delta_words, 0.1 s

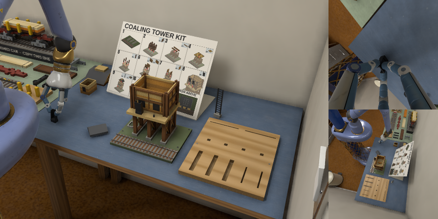R -393 705 1033, -21 92 -34, 98 20 -4, 12, tips 0 -18 146, 4 2 145, -17 11 146. Base. Camera 733, 1 56 83, 100 -1 0

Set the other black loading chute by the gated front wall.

R up 9 close 12t500508496i492496495m510492495 B500500500
